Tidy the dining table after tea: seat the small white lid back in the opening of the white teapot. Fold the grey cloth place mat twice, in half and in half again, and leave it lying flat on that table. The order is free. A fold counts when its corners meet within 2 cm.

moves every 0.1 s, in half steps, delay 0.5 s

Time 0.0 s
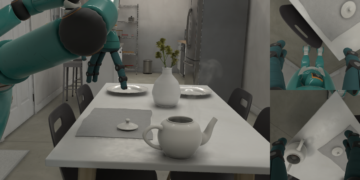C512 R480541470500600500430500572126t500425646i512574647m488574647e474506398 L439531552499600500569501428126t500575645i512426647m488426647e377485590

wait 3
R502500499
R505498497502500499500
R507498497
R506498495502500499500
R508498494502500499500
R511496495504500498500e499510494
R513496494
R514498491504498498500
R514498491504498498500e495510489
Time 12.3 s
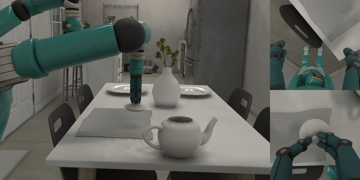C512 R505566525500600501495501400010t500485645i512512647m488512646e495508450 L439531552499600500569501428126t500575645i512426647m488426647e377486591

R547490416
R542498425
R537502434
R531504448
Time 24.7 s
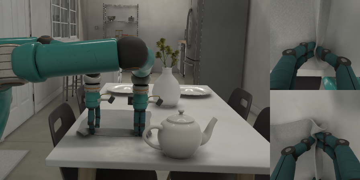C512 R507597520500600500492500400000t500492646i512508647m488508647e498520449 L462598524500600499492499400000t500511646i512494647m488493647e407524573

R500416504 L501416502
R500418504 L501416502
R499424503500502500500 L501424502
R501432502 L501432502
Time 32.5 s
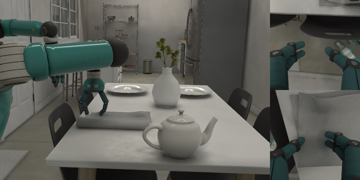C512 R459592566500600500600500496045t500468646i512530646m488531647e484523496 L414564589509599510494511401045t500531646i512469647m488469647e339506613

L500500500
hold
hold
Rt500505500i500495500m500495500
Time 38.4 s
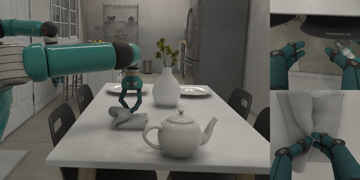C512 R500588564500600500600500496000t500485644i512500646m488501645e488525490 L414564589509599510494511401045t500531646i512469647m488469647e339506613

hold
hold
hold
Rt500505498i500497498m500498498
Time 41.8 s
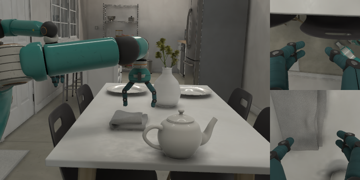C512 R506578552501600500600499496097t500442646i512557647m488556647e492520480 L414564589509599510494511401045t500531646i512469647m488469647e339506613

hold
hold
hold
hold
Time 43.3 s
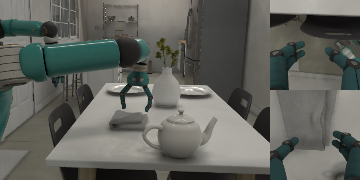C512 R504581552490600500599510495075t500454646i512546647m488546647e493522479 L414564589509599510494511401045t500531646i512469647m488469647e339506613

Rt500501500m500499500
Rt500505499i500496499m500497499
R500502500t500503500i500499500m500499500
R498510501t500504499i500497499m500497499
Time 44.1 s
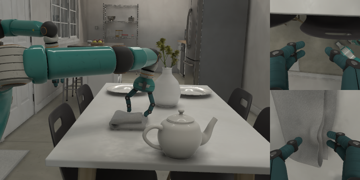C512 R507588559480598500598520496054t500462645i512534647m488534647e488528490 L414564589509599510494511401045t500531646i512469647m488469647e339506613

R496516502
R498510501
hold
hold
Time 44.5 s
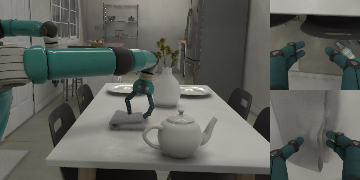C512 R506591560480598500598520496050t500465645i512533646m488533646e488530491 L414564589509599510494511401045t500531646i512469647m488469647e339506613

hold
R496498500t500505500i500495500m500495500
R494498501
R492500502m500495500
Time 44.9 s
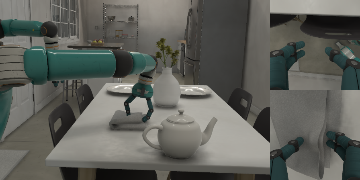C512 R505595560480598500598520496051t500465645i512533646m488534647e488531491 L414564589509599510494511401045t500531646i512469647m488469647e339506613

R491500500t500504500i500495500m500495500
R493502499t500504500i500495500m500495500
R496502500t500504500i500495500m500495500
Rt500504500i500495500m500495500
Rt500504500i500495500m500495500
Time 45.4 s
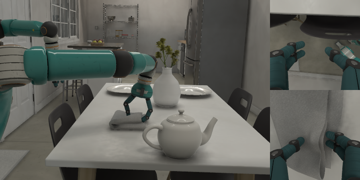C512 R505595560480598500598520496045t500468645i512531646m488531647e488531491 L414564589509599510494511401045t500531646i512469647m488469647e339506613

Rt500504500i500495500m500495500
Rt500504500i500495500m500495500
Rt500504500i500495500m500495500
Rt500504500i500495500m500495500
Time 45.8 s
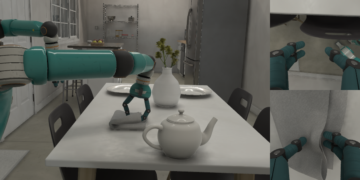C512 R503595560480598500598520496035t500473645i512526647m488526647e489531490 L414564589509599510494511401045t500531646i512469647m488469647e339506613

Rt500504500i500495500m500495500
R500498500t500504500i500495500m500495500
R502498499t500504500i500495500m500495500
Rt500504500i500495500m500495500
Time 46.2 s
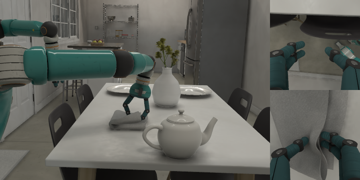C512 R503595560480598500598520496026t500477645i512520647m488520647e489531490 L414564589509599510494511401045t500531646i512469647m488469647e339506613

Rt500504500i500494500m500495500
R503498501t500504500i500494500m500495500
Rt500505500i500494499m500495500
R502498499t500505500i500493499m500495500
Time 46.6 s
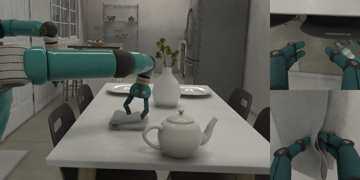C512 R503595560480598500598520496016t500482645i512515647m488514647e489531490 L414564589509599510494511401045t500531646i512469647m488469647e339506613

Rt500505500i500493499m500494500
Rt500506499m500494499
Rt500502499i500492499m500494499
Rt500507497i500494497m500495497
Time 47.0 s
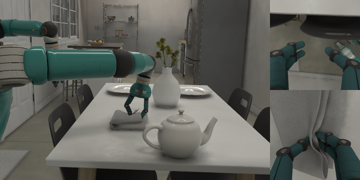C512 R503594560480598500598520496007t500485646i512511647m488509647e488531490 L414564589509599510494511401045t500531646i512469647m488469647e339506613

Rt500511495i500490495m500492496
Rt500516493i500489494m500490495
Rt500515494
hold
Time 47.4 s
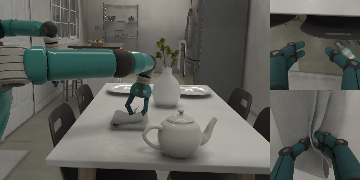C512 R504594560480598500598520496002t500488647i512508648m488505648e488531490 L414564589509599510494511401045t500531646i512469647m488469647e339506613

R500494500
R498480501
R498466501
R501460502
R504462503
R511468504
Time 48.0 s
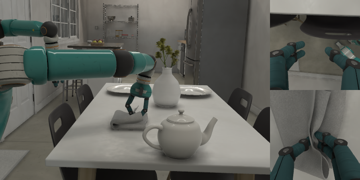C512 R504594560480598500598520496000t500488646i512507648m488504647e488531490 L414564589509599510494511401045t500531646i512469647m488469647e339506613

R516480506
R520504504
R519526502
R516538501
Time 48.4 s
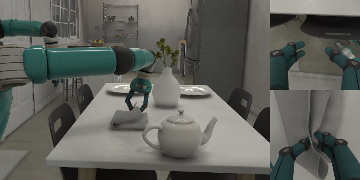C512 R504588560480598501598520496000t500488646i512507648m488504647e489528490 L414564589509599510494511401045t500531646i512469647m488469647e339506613

R512536501
R506534499
R504528498
hold
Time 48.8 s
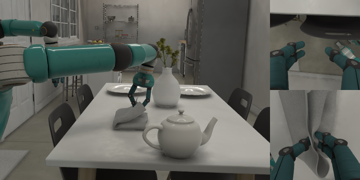C512 R507584561480598501598520496000t500488646i512507648m488504647e487526493 L414564589509599510494511401045t500531646i512469647m488469647e339506613

hold
hold
R500500500
Rt500511495i500491496m500493497
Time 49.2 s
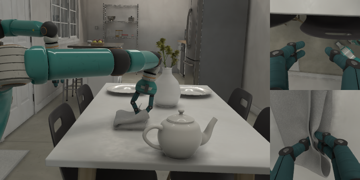C512 R509592561480598500598520496000t500488646i512507648m488504647e486531495 L414564589509599510494511401045t500531646i512469647m488469647e339506613

Rt500492501i500510501m500513502
Rt500469502i500532502m500536503
Rt500455499i500548499m500551499
Rt500462498
Rt500478497i500526496
Ri500511498m500510498
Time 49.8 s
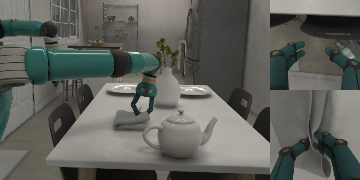C512 R509594561480598500598520496001t500488646i512507648m488504647e486532495 L414564589509599510494511401045t500531646i512469647m488469647e339506613

hold
hold
hold
hold
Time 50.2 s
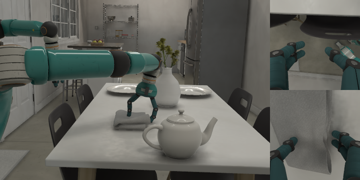C512 R509594561480598500598520496086t500447646i512550648m488551648e486532495 L414564589509599510494511401045t500531646i512469647m488469647e339506613

hold
R503500501
R507500501500500496500
R512498501499500489500
R517496499499500485500
R521494499500500482500
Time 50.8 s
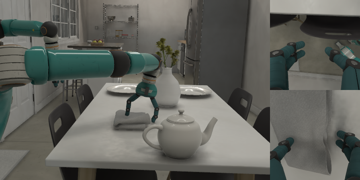C512 R509594561480598500598520496097t500442645i512557647m488556647e486532495 L414564589509599510494511401045t500531646i512469647m488469647e339506613

R526492499500500480500
R529488500499498479500
R532476498499500479500
R532460498498500481500
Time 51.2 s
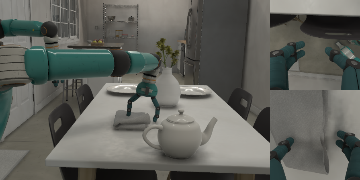C512 R511594561485599500599515495097t500442645i512557647m488556647e486531495 L414564589509599510494511401045t500531646i512469647m488469647e339506613

R526440499498500487500
R505436491500500496500
R474454473501500502500
R449478458500500504500e529472431
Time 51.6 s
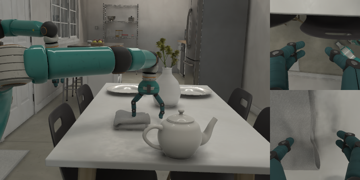C512 R517591561500600500600500496097t500442645i512557647m488556647e487528493 L414564589509599510494511401045t500531646i512469647m488469647e339506613

R437496450501500506500e528476425
R435504451501500506500e524488433
R441508455499500507500e517496448
R452508463499500507500
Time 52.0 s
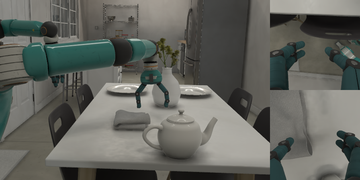C512 R521579559507600499600493496097t500442645i512557647m488556647e487522492 L414564589509599510494511401045t500531646i512469647m488469647e339506613

R462504471
R473504480500500504500
hold
hold
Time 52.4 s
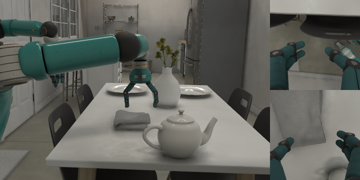C512 R507578549504600500600496496097t500442645i512557647m488556647e493517477 L414564589509599510494511401045t500531646i512469647m488469647e339506613

R500500500
hold
R502506499
R504524500
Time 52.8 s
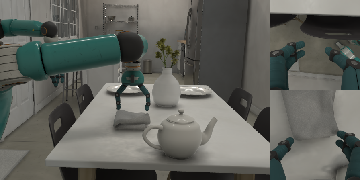C512 R500579543501600500600499496097t500442645i512557647m488556647e495517469 L414564589509599510494511401045t500531646i512469647m488469647e339506613

R506540499
R503544492
R501542484
R500542480
R499540483
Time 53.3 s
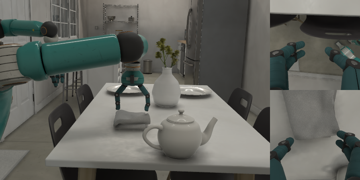C512 R500580543501600500600499496097t500442645i512557647m488556647e495517469 L414564589509599510494511401045t500531646i512469647m488469647e339506613

R499532489
R499524494
R499522498
R500518500
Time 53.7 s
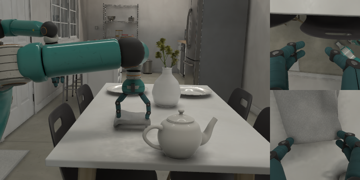C512 R501589541501600500600499496097t500442645i512557647m488556647e496521468 L414564589509599510494511401045t500531646i512469647m488469647e339506613

hold
hold
Rt500499500
Rm500501500
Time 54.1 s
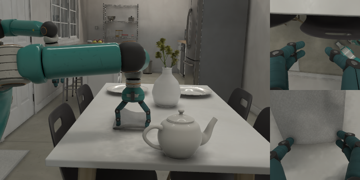C512 R501596539501600500600499496097t500442645i512557647m488557647e497524466 L414564589509599510494511401045t500531646i512469647m488469647e339506613

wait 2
R500486500
R500462500501500497500
R499432498503500496500t500500501e498462487
R497414493503500496500e498456481
R488416475505500496500e498458463
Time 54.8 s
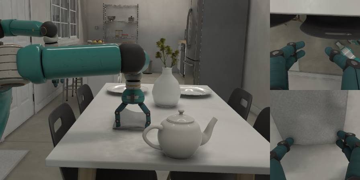C512 R501597539501600500600499496098t500442645i512557646m488557647e497525466 L414564589510599510494511401045t500531646i512469647m488469647e339506613

R479426455505500496500e498462445
R471440439505500496500e496464431
R468452433505500496500e494470426
R471464439505500496500t500500499e492480431
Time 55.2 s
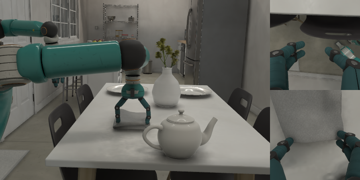C512 R501589539502600501600498496099t500441645i512557647m488557647e497521464 L414564589509599510494511401045t500531646i512469647m488469647e339506613

R475470448505500496500
R480476458505500496500
R485480469503500496500
R491490482
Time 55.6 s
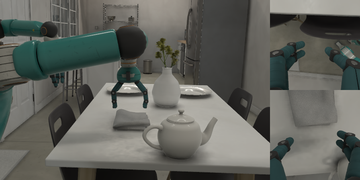C512 R497573530506600505600494496098t500442646i512557647m488557647e496512453 L414564589509599510494511401045t500531646i512469647m488469647e339506613

hold
R500500500
hold
R504502503t500504500i500496500m500496500
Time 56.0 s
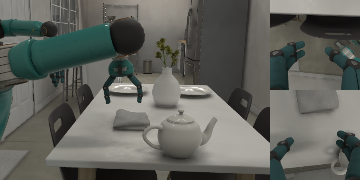C512 R492566518510599509599490495098t500442645i512557647m488557647e494508439 L414564589509599510494511401045t500531646i512469647m488469647e339506613

R516512510504498498500t500512500i500488500m500488500
R530524517508498498500
R540532523510498498500t500509500i500488500m500488500
R543536526510498498500t500505500i500488500m500488500
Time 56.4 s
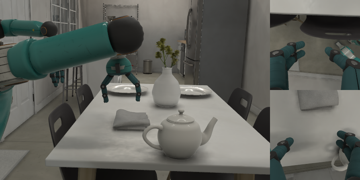C512 R490564516511599509599490495098t500442645i512557647m488557647e494508437 L414564589509599510494511401045t500531646i512469647m488469647e339506613

R544536528512498497500t500504500i500488500m500488500
R544536528512498497500t500505500i500488500m500488500
R542536529512496497500t500507500i500495500m500494500
R541538529510496498500t500512500i500495500m500495500
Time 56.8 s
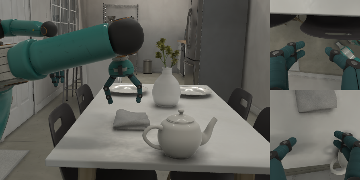C512 R494567518511599512599489496081t500451645i512548647m488549647e494509437 L414564589509599510494511401045t500531646i512469647m488469647e339506613

R536538529510498498500t500512500i500496500m500496500
R533538528511498495500t500502500i500496499m500496499e504512514
R526532523509498496500t500502500i500498500m500498500
R518524520507498497500t500502500i500498500m500498500
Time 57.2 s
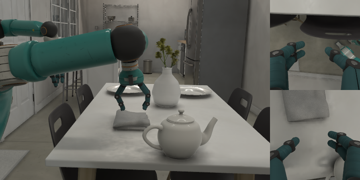C512 R503574524513597520599488496062t500456645i512535647m488536647e495513438 L414564589509599510494511401045t500531646i512469647m488469647e339506613

R510516511t500508499i500496499m500496499
Rt500501500i500499500m500499500
Rt500501500i500501500m500501500
hold
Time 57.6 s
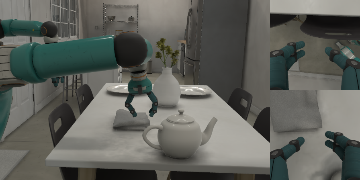C512 R512583531514595527599486498045t500467645i512530647m488530647e497517441 L414564589509599510494511401045t500531646i512469647m488469647e339506613

R500502500
R500514500
R500528500
R501534502
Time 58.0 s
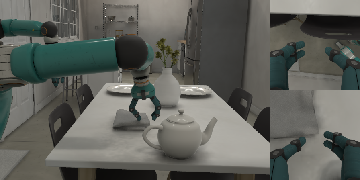C512 R514586534515594530599485498039t500471645i512527646m488527646e497519443 L414564589509599510494511401045t500531646i512469647m488469647e339506613

R501536502
R501532502
R501526502
R501516502
